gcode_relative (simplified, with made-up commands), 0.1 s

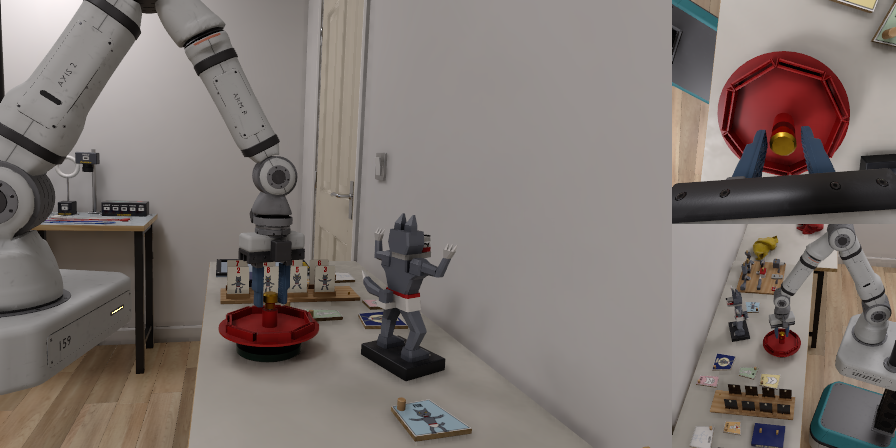R 443 143 98, 0 0 -100, 81 58 0, 38. Camera 579 -691 351, -3 99 -13, 100 3 5

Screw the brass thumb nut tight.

G91 G1 X0.0 Y0.0 Z0.0 A0.0 B0.0 C5.6 S12.7
